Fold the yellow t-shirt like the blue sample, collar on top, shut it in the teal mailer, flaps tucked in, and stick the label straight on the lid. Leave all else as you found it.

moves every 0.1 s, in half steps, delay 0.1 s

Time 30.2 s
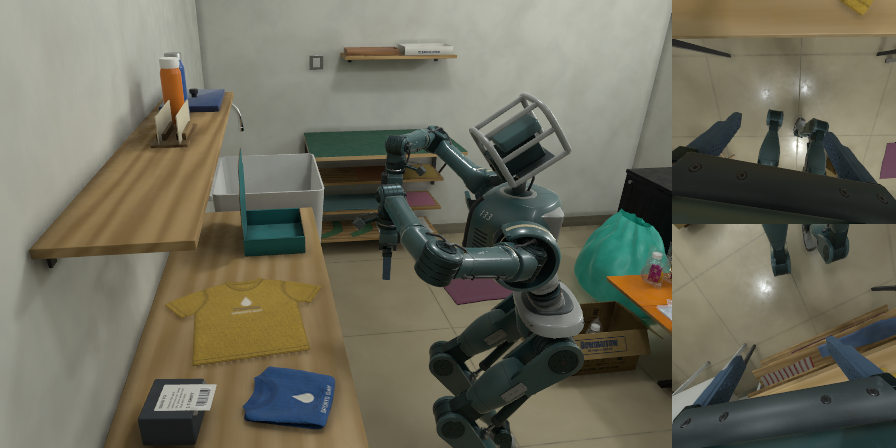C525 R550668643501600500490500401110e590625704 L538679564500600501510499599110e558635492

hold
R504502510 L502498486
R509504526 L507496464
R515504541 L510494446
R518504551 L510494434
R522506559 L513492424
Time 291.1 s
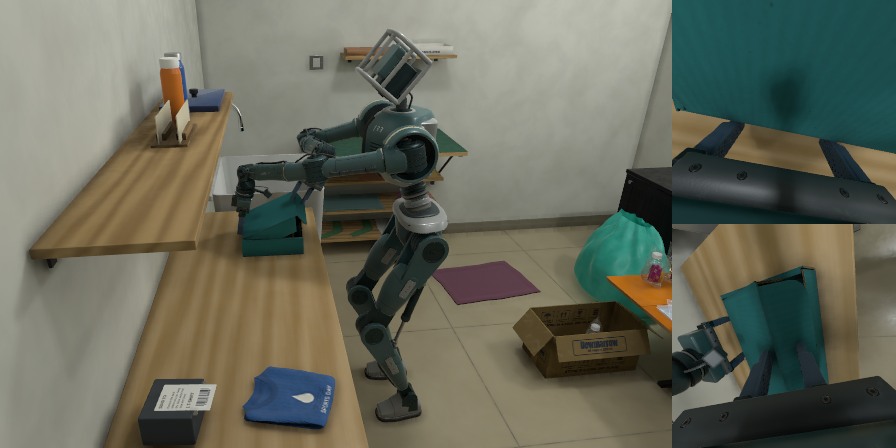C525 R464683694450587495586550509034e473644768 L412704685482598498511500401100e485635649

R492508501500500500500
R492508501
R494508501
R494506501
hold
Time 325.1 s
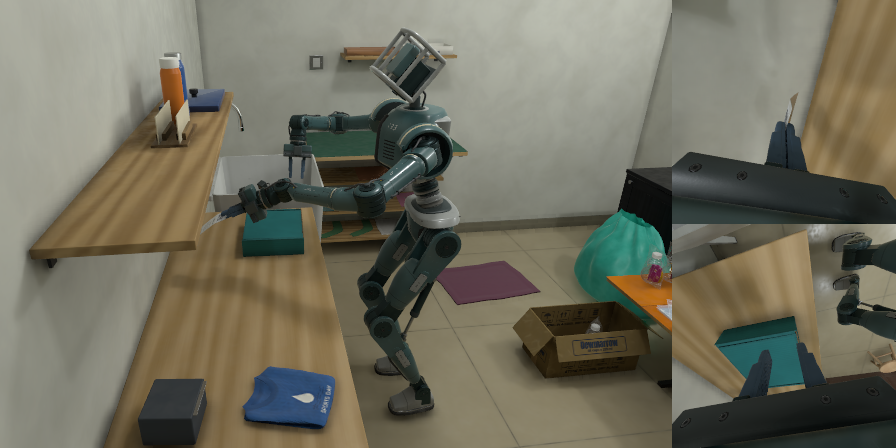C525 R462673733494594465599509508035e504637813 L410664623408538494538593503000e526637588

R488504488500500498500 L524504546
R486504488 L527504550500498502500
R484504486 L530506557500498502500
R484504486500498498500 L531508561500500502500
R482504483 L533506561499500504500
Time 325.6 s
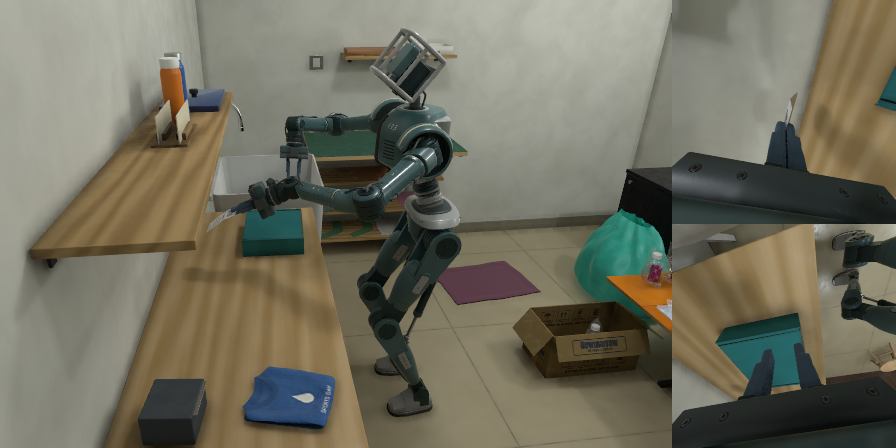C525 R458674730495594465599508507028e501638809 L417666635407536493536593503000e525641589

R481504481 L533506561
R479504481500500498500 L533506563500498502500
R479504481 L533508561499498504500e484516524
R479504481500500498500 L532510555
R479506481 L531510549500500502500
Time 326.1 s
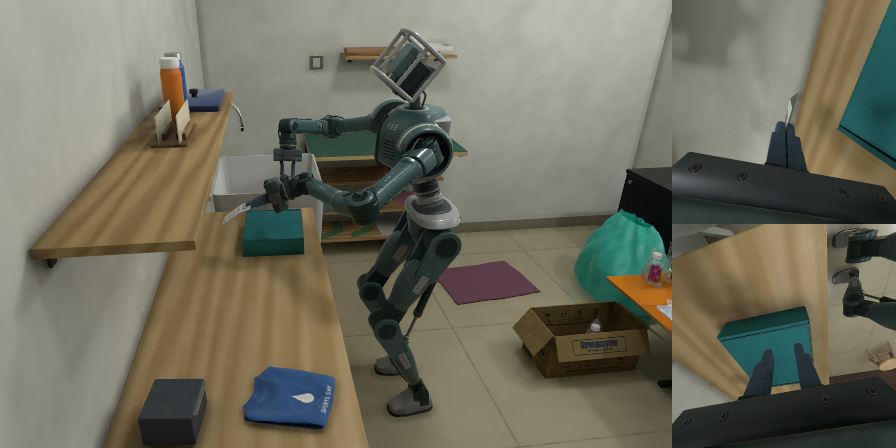C525 R453675725498594466599505509028e496639803 L426668652406533492533594503000e522646595

R479506479500500498500 L530512547500500502500
R477504478 L530512543500500502500
R477504480500500498500 L530516541500500502500
R479504481 L530518541499498504500
R479506481500498498500 L530520541
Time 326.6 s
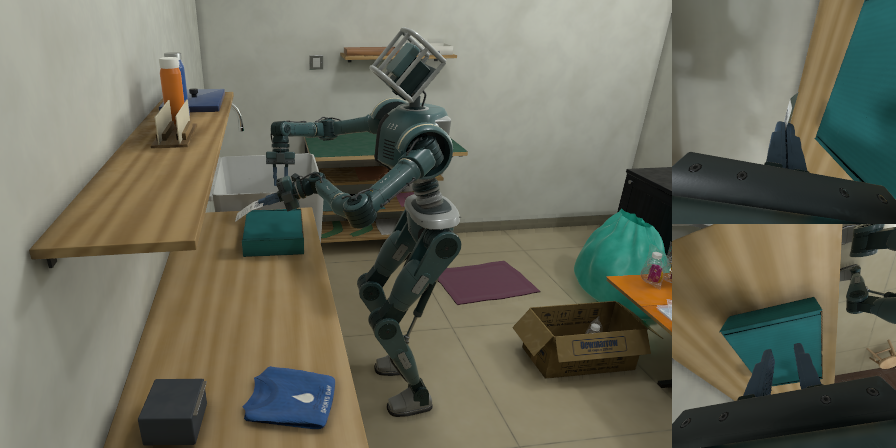C525 R446676719500594466600503509028e491639795 L435671665405531492531595502000e519652601

R479506481 L528520541499500504500
R481504481500500498500 L529520539e492518525
R481504481 L529520537500500502500e492518525
R482504483 L527520534500500502500e496520526
R482504485500500500500 L526522532501498504500e498522526
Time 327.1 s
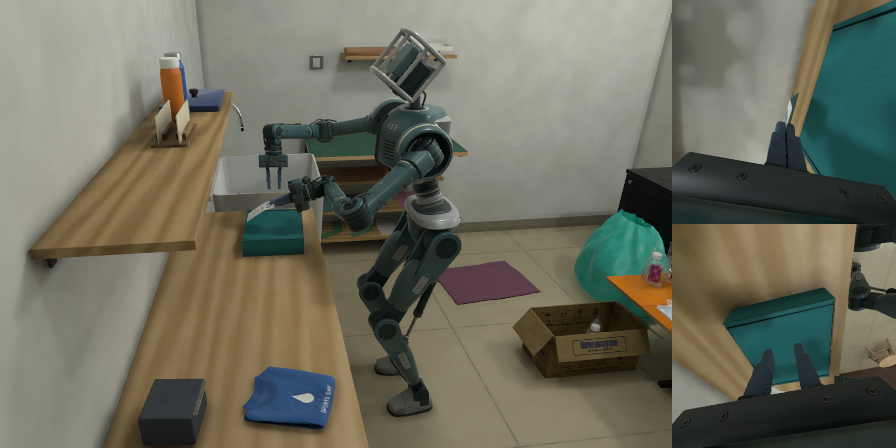C525 R441678714502594466600501510028e488640788 L443676675405529491529596502000e518658608

R484504486500500498500 L524520530
R486504486 L522518528500500502500
R488502488 L519514523
R489502490500500500500 L515512518500500502500
R493502493 L508508511
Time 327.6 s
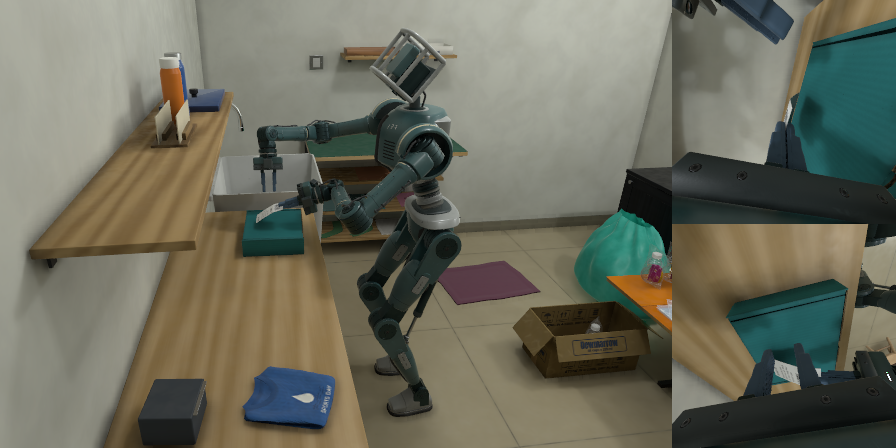C525 R437679710503594466600500510028e485639782 L449682683404526491526596503000e517663615

hold
hold
hold
R500502498 L498502500
R501504494 L498506498
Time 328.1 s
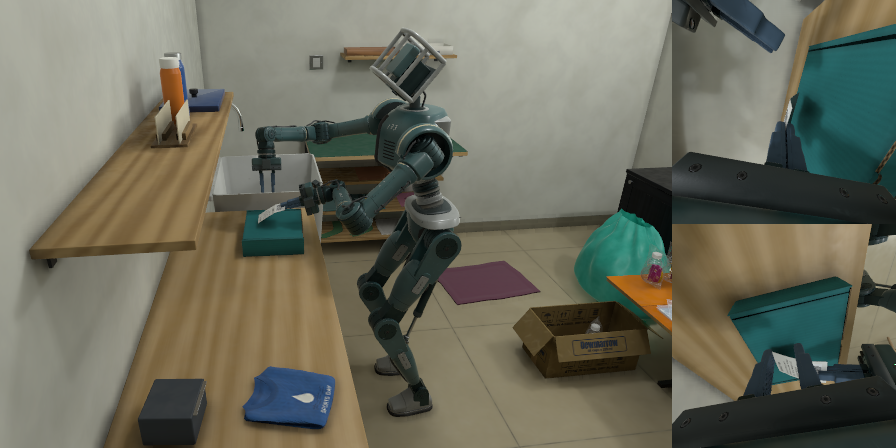C525 R436679709503594466600500510028e485639781 L450683685404526491525597503000e517664616

R499506490 L498510498
R500506488 L496510497
R502508486 L496510499
R502508486 L496512499500498500500
R500510486 L496512499
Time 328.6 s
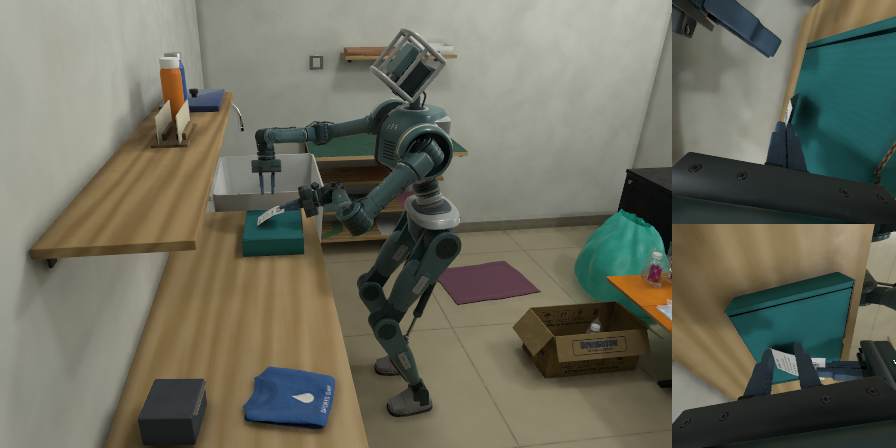C525 R436680707503594466600500510028e485640779 L450685684404526491526597503000e518665616

R500510484502500500500 L498510498
R500510484 L502508498500500498500
R500510484 L504508499501500496500
R501510482 L504508501501500494500
R501510482 L504510501501500492500
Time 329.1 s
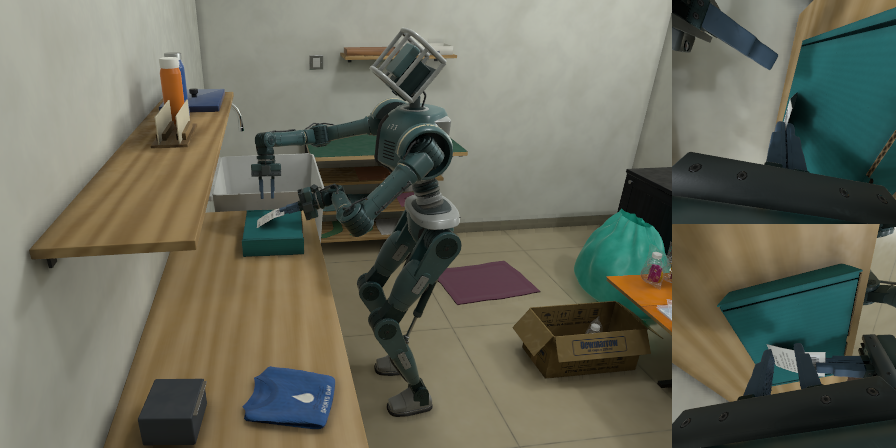C525 R436683702503594467600500510028e484641775 L449688684404527490527596503000e519666616

R501510482502500500500 L506510501501500492500
R501512482 L506508501499500492500
R501510482 L504508501499500492500
R500512484 L504508501501500490500
R503510482 L504510501501500490500
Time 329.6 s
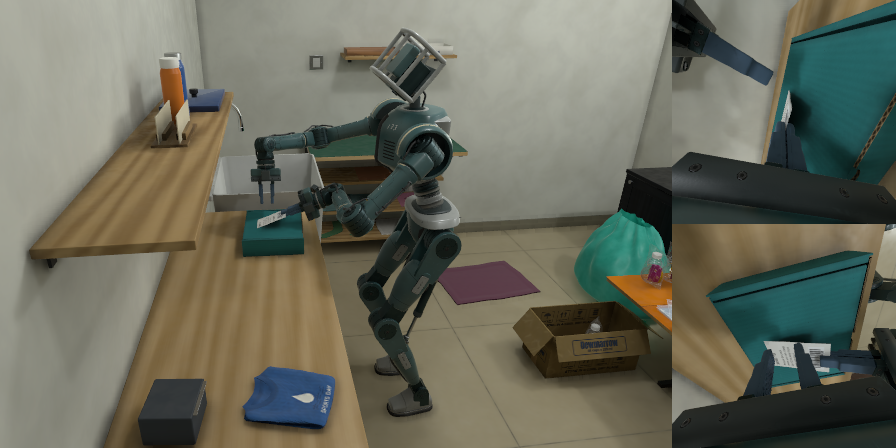C525 R436686697503595468600500510028e483642770 L451690684407534490534594503000e519666616

R503510482 L502510500501500490500
R500510484502500500500 L502510500501500490500
R500510484 L502510500501500492500
R500508484 L502510500501500492500
R500508486 L500510500501500492500
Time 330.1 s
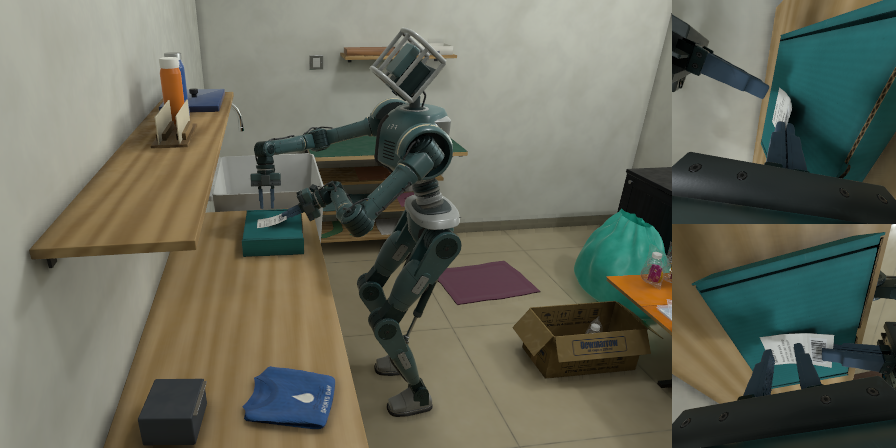C525 R436689693503595469600500510028e483642766 L451692684410542490542591505000e519666616

R500508488 L500510500501500492500
R500506488 L500510500501500492500
R499506490e497494492 L500508500501500494500
R501504492 L500506500501500496500
R501502496
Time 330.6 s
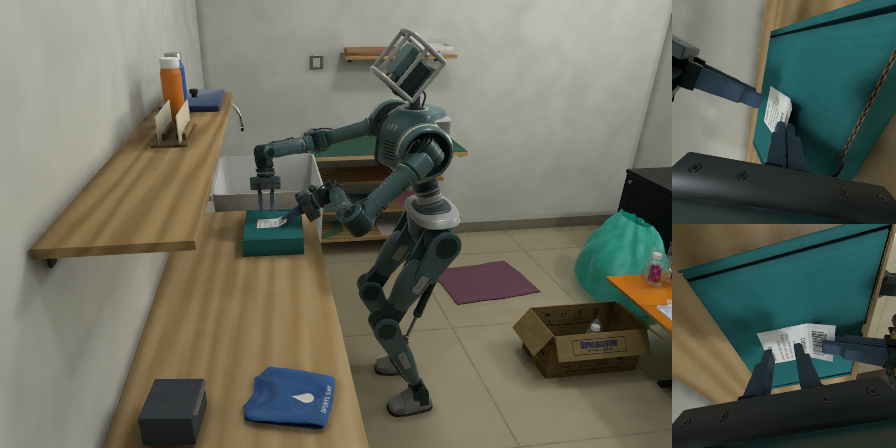C525 R436691689503595469600500510028e483643763 L452695684413549491549587506000e519666617

hold
hold
hold
R501504494504500501500
R501510490508500501500
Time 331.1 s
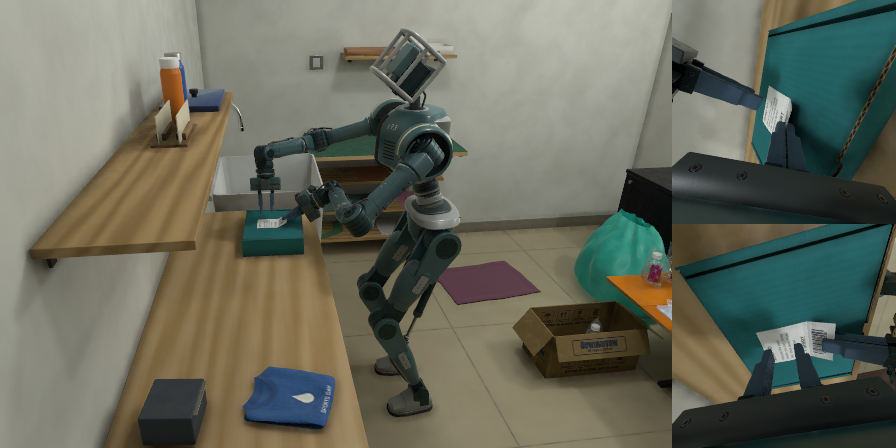C525 R436691689503595469600500510028e483642763 L452696684414550491549587506000e519666617

R500514488512500502500
R500516486512500500500
R500516486512500502500
R500514488512500502500
R501514490508500501500
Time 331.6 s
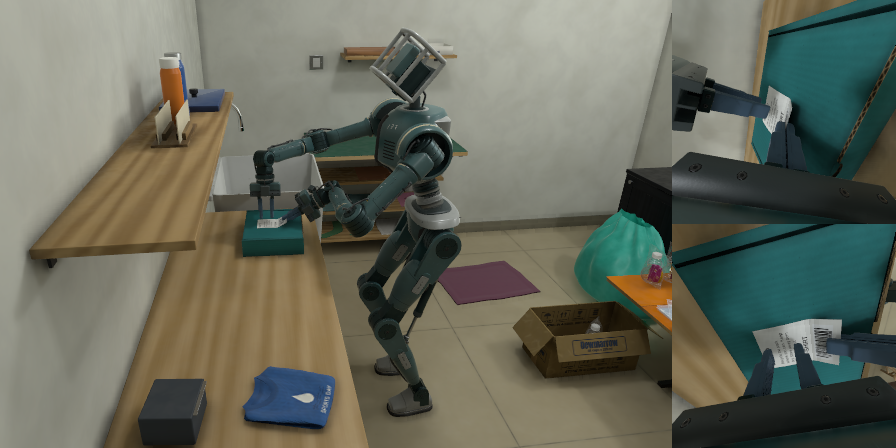C525 R437696685502598479599500510028e483641755 L452696684414550491549587506000e519666617

R501512492506500501500
R501512496
R500508498
R500508498
R500506498
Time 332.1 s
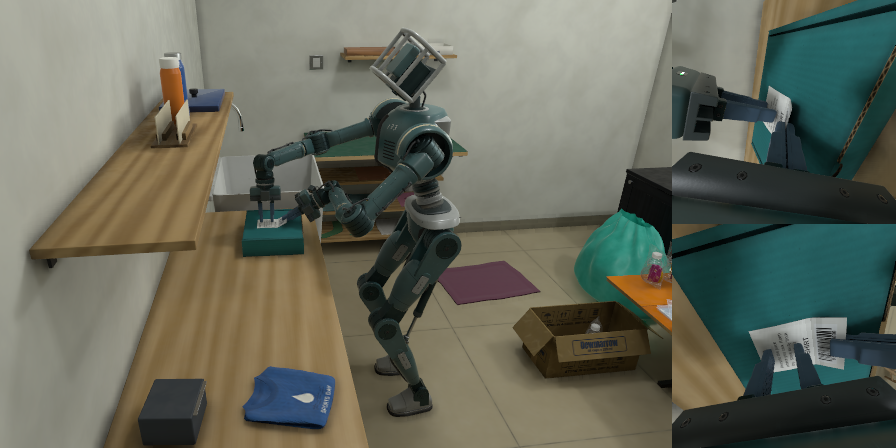C525 R437699683502599483599500510028e483642751 L452696684414550491549587506000e519666617

R500506500
R500506500
R500506500
hold
R500504500
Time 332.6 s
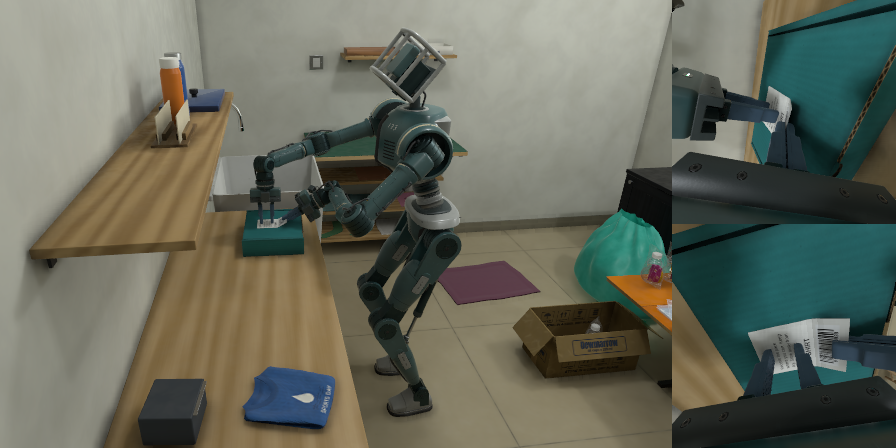C525 R437700683502599483599500510028e483642750 L452696684414550491549587506000e519666617

hold
hold
hold
hold
hold
L498496500500500500514
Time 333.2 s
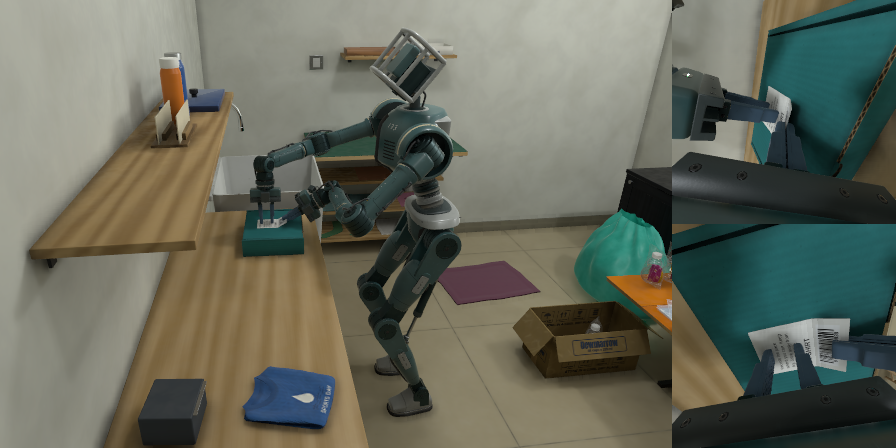C525 R437700683502599483599500510028e483642750 L452696684414550491549587506000e519666617

hold
L498496500
hold
hold
hold
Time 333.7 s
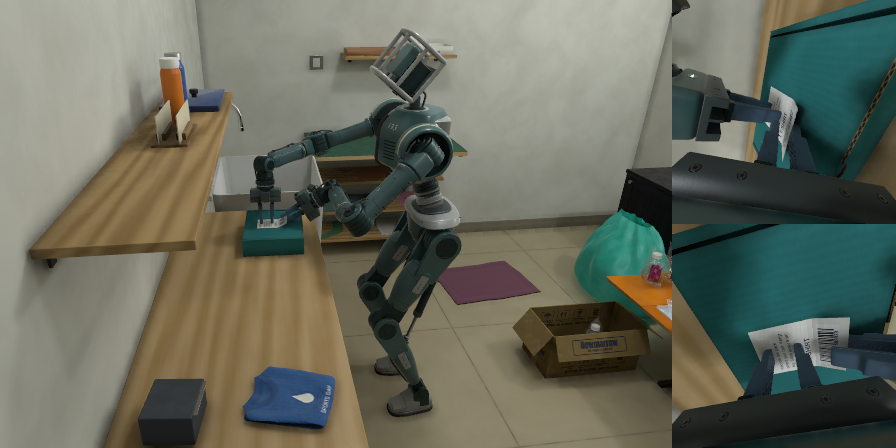C525 R437700683501599483599500510028e483642750 L451695684414550491549587506014e519666617

L500500500
L502500500
L504498501
L510498499
L514498500e498496498
L516498500
L518496503
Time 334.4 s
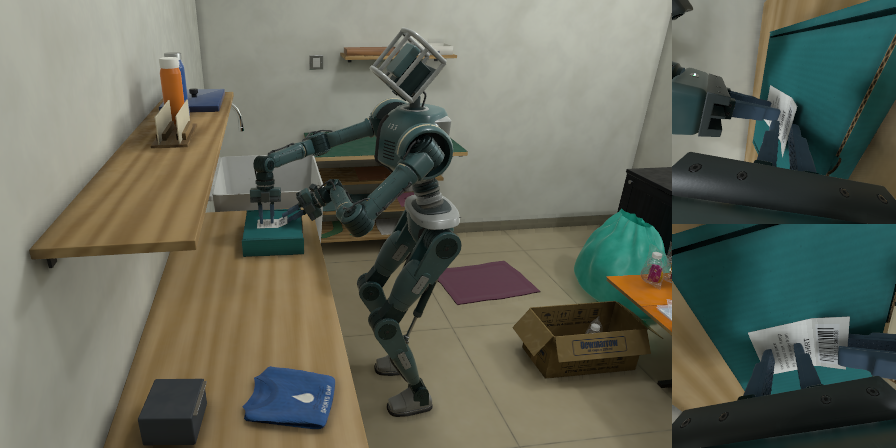C525 R437700683501599483599500510028e483642750 L453694684414550491549587506014e519666616

L522498501
L522496501
L522494501
L524492503
L526488504
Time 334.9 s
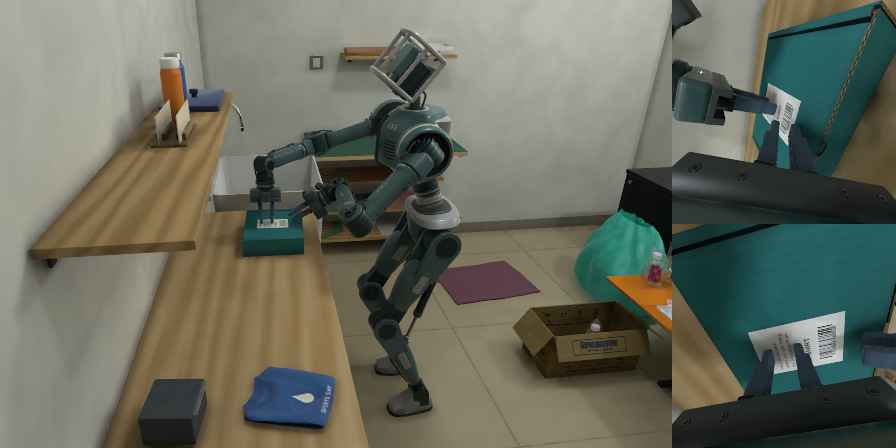C525 R437700683501599483599500510028e483642750 L459693685414550491549587506014e520667616

L528486504
L526488502
L520490501
L510494499
L502498500
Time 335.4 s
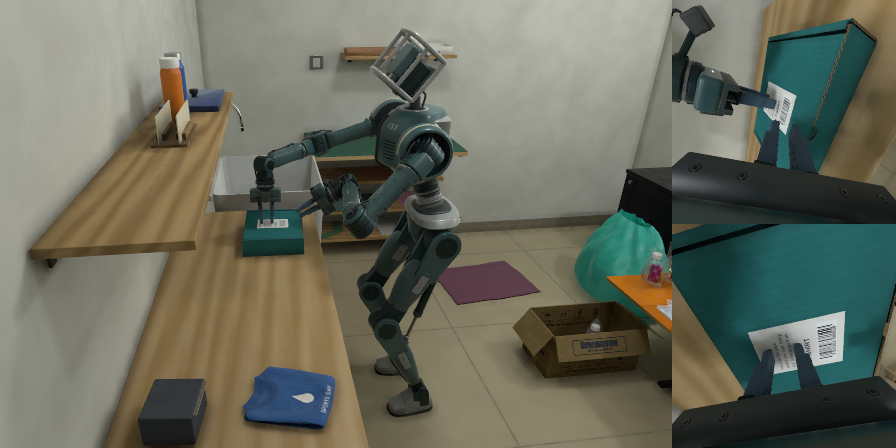C525 R437700683501599483599500510028e483642750 L466690686414550491549587506014e520668616

hold
hold
R500500500 L503492492
R498494500 L506482485500500498500
R498490500 L507478479
R498490500500500500472 L508476475
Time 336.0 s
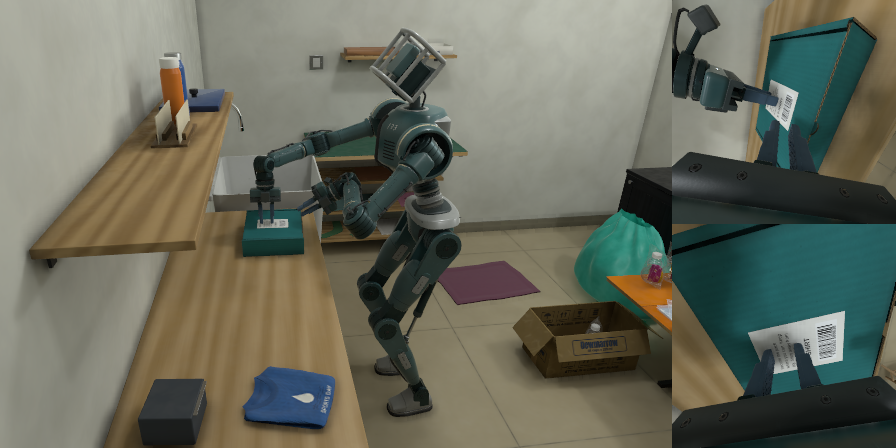C525 R437700683502599483599500510028e483642750 L467688685414550491550587506014e521667614

R494494499 L504474470498502498500
R490498499 L503472468498502498540
R486500498 L499474464500500498540e505474466
R486500500 L498476459500498498540
R488500498 L495476451500498498540
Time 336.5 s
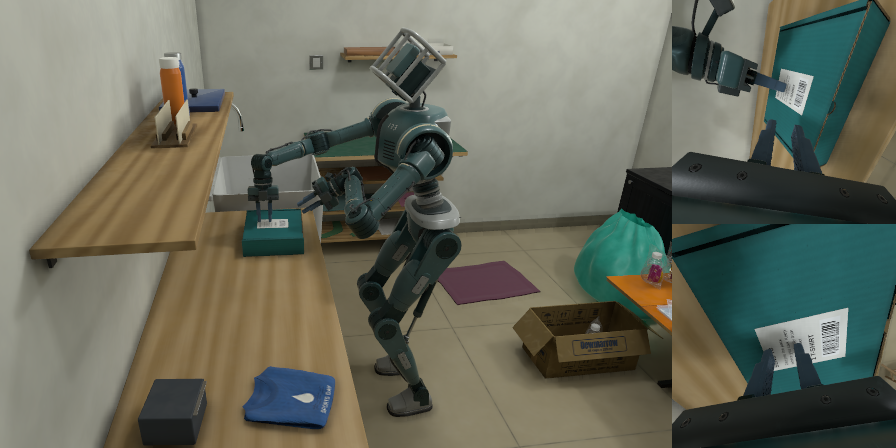C525 R435698683502599483599500510028e483641748 L469681676415552492552586505027e522662606

R490502499 L496476443500498498540
R494502499 L495476437500498498535
R496504499 L494476432500498498500
R498506500 L493476426500498498500
R500508500 L493476422500498498500
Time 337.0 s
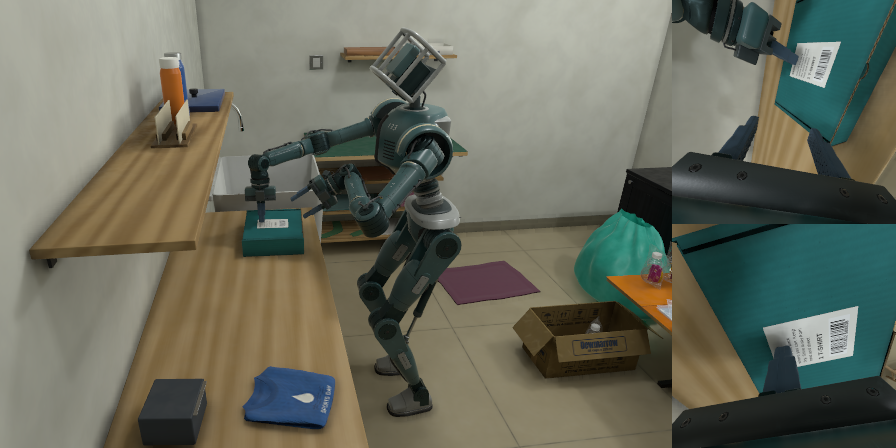C525 R432698683502599483599500510000e483640745 L468675662416553490553585506068e530654592

R500508500 L495476422500498498500
R500508500 L493476422500498498500
L493476422500498498500
R500506500 L493478422e561448458
L493480426500498498500
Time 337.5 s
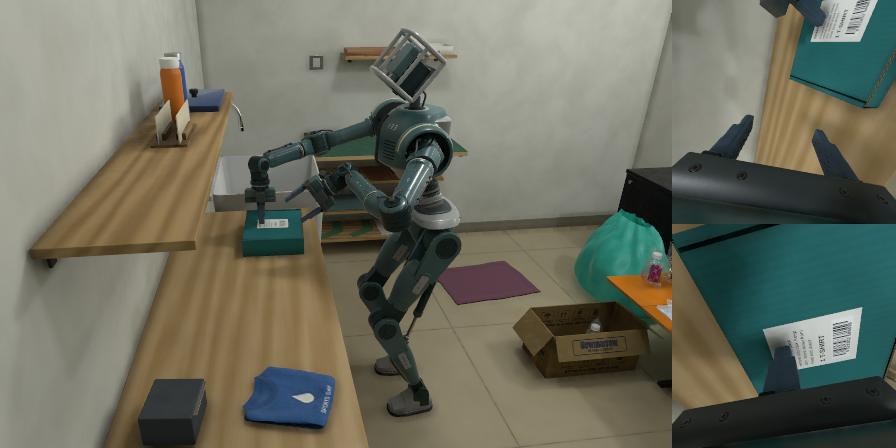C525 R432700683501599483599500510000e484641745 L466667638417555489555583507080e545643578

L492480430
L493482434500500498500
L495484441500498498500
L495486449500498498500
L496488459
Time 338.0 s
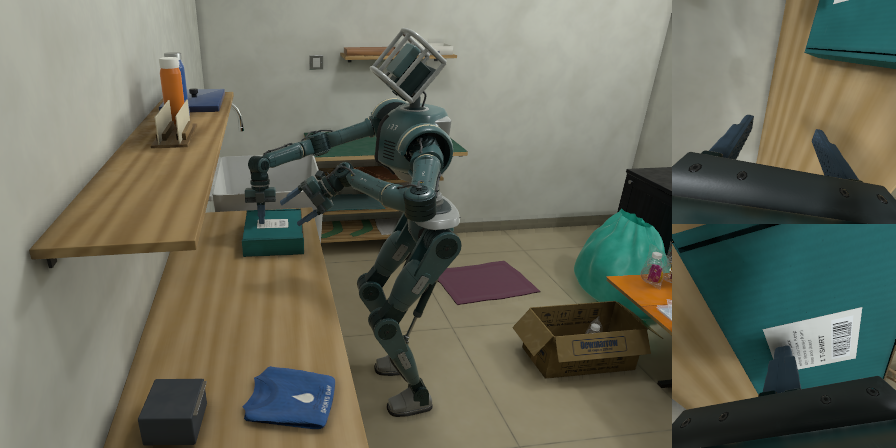C525 R432700683501599483599500510000e484641745 L464662620418556488556583508080e560632571

L498494475
L497498492
hold
hold
R500502500
R502496500
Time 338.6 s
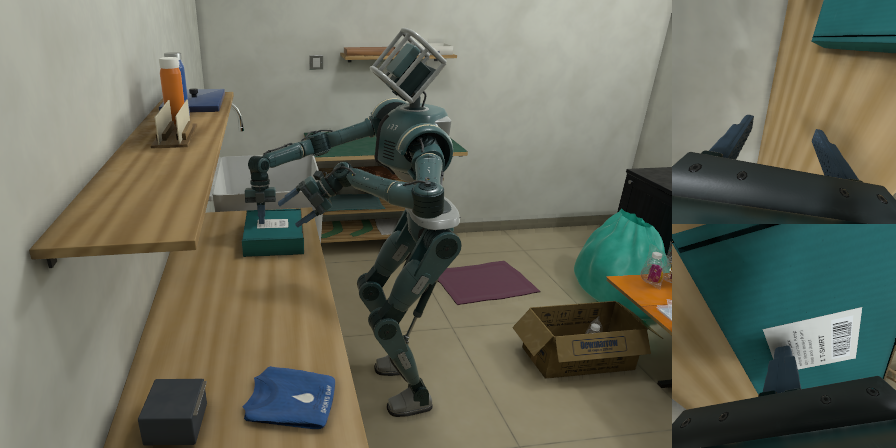C525 R432700683501599483599500510000e484641745 L464660614419557488556582508080e564630570

R502492500
R504490501
R518494503
R532498503
R540500506
